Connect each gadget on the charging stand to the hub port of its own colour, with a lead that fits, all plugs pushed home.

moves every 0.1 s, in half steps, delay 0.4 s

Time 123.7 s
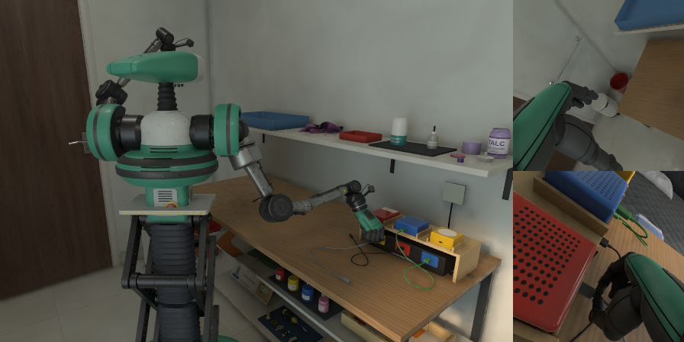C515 R614648538503599512557508418000t517537607i519552608m506543567r490542560l479540555e521604515 L414503646499600500497500400096t515512623i521394624m504394625r487393622l472396602e357512597

Ri501495497m500501499l500500499
R504498506t501505498m500501498r500500498
R504498506r500501498l500501498
Rm500500498r500501498
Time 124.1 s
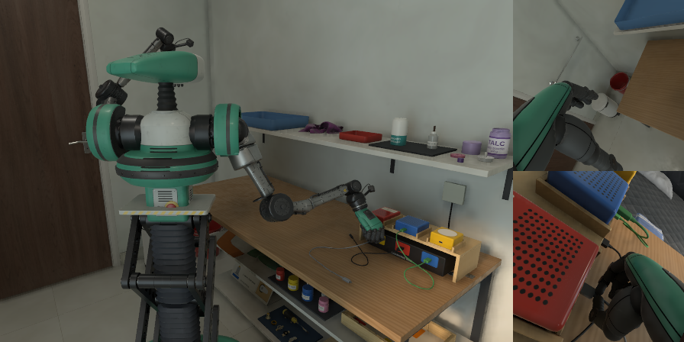C515 R615648538503599512556508418000t517537606i519553609m506543567r490542560l479540555e521604516 L414503646500600500497500400096t515512623i521394624m504394625r487393622l472396602e357512597

hold
hold
R507500505t502506497i501493496m500500499r500500499l500500499
hold
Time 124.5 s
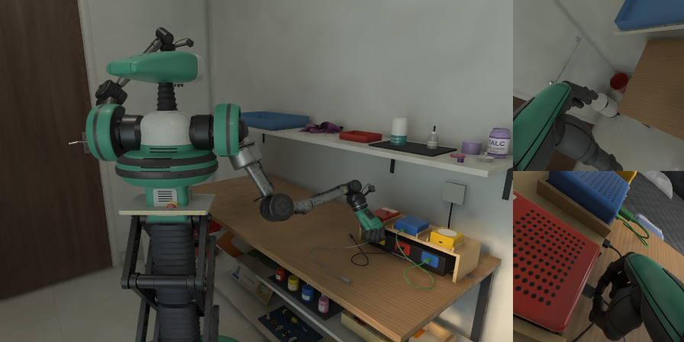C515 R615648538503599512556508418000t517538607i519553609m506544565r490543558l478541553e521604516 L414503646500600500497500400096t515512623i521394624m504394625r487393622l472396602e357512597

R508500508m500501499r500500499
hold
R509498510499498497500
R511498511
R511498511
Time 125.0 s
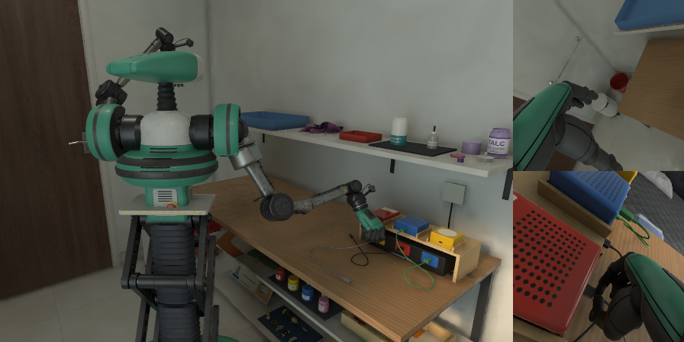C515 R615648538503599512556508418000t517538607i519553609m507544564r490543557l478541551e522604516 L414503646500600500497500400096t515512623i521394624m504394625r487393622l472396602e357512597

R511500511498500499500
R511498511
R512498512
R512500514
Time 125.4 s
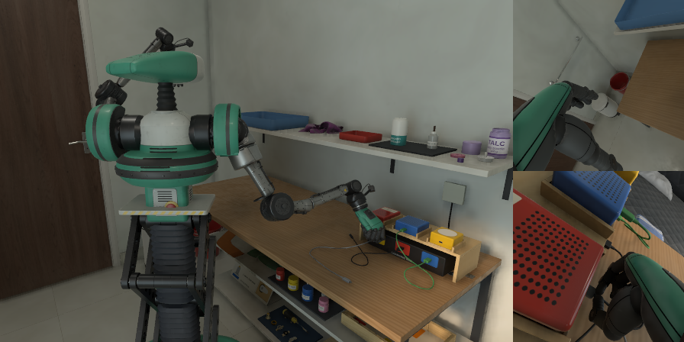C515 R616648539504599511557507418000t517538607i519553609m507545563r490543556l478541551e522604517 L414503646500600500497500400096t515512623i521394624m504394625r487393622l472396602e357512597

R514500514
hold
hold
hold
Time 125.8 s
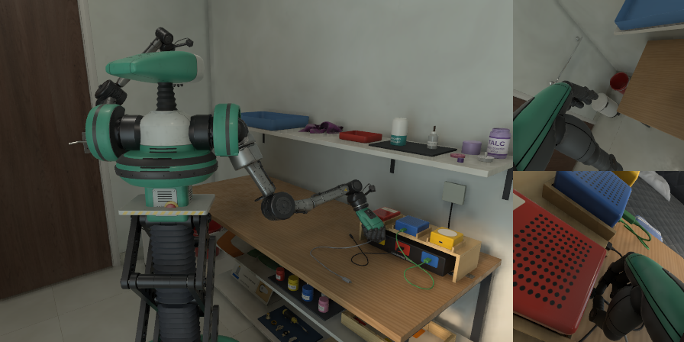C515 R616648539504599510556506418000t517538606i519553609m507545563r490543556l478541551e523603517 L414502645500600500497500400096t515512623i521394624m504394625r487393622l472396602e357512597

R508500512t501505498i501494497
R504500510t500502499i500498499
R501500507t500499500i500501500
R500500506t500498500
R500500504t500496500i500501499
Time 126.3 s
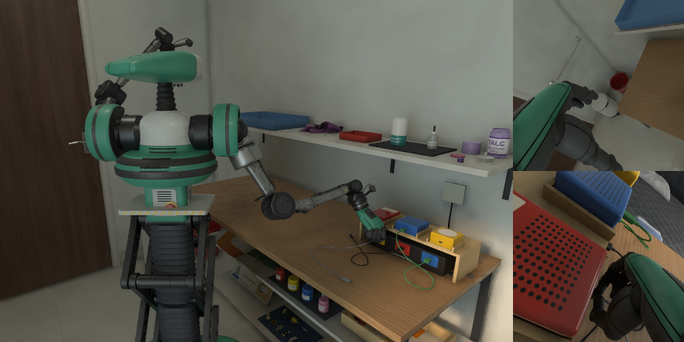C515 R616648539504599510556506418000t516538606i519553609m507545563r490543556l478541551e523603517 L414502645500600500497500400096t515512623i521394624m504394625r487393622l472396602e357512597

R499500502t500496500i500501499
R499496502t500494501i499506499m500499502r500499501l500499501
R498490499t501490502i499512499m500499505r500499504l500499504
R489482491500504500500t501492501i499513498m500498507l500499503e496500488
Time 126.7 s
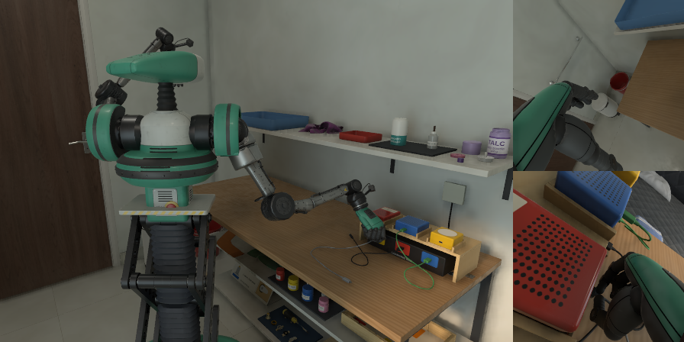C515 R616648540504599511557506418000t516538606i518556609m507545563r490543556l478541551e522604517 L414503646500600500497500400096t515512623i521394624m504394625r487393622l472396602e357512597

R475476481500512500500t501496500i499507499m500499507r500499502l501499506e487504484
R461472469501526498500i500501500m500500505r500498504l501499504e477510486
R450472460499540497500t500501499i500498500m500500504r500499506l501499504
R442478452498550499500t500502499i500499500
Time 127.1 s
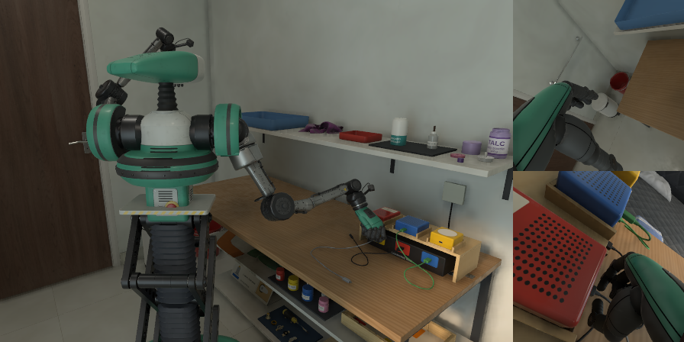C515 R616647540504599511557506418011t517529607i517565608m507544567r490541559l478540554e522604516 L415503646499600500497500400096t515512623i521394624m504394625r487393622l472396602e357512597

R438484451498554499500t500505498i500497499m500500499r500501501l500500499
R439490449498558499500t500499500i500500501m500501500r500500501l500500501
R441494450496558498500t500500499i500498500r500500499l500501500
R443496450496558498500t501502499i501496499m500500497r500500497l500501498e470516526
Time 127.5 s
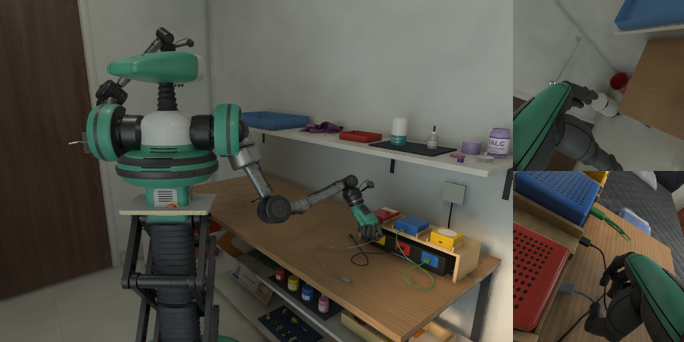C515 R607642533508599509539506408014t517527607i517569607m507543574r490540565l479539559e516606514 L414503646499600500497500400096t515512623i521394624m504394625r487393622l472396602e357512597

R445498449496558498500t500499501i500499500m500500501r499500500l501500500e464522567
R445500449496560498500r500500502l500499501e461522599
R443506450496560498500t500498501r500500502l500500501e469512606
R444510451496560500500l500500501e482502590
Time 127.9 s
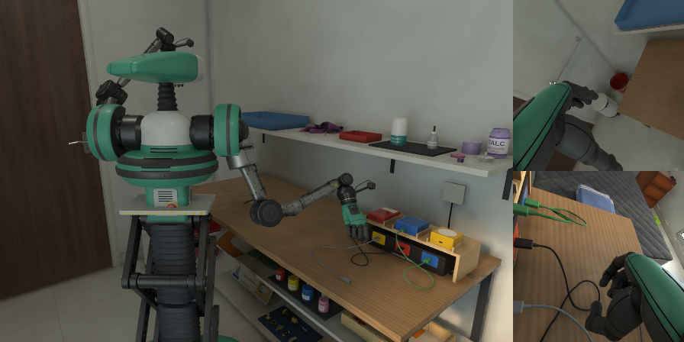C515 R595640523512599504502504400012t517529605i517567607m507544574r490540565l478539559e510610517 L415503646499600500497500400096t515512623i521394624m504394625r487393622l472396602e357512597

R446512452496560500500e495494576
R449518451496562500500e505492562
R451522452496560500500e513488553
R459526457495556502500e522484550
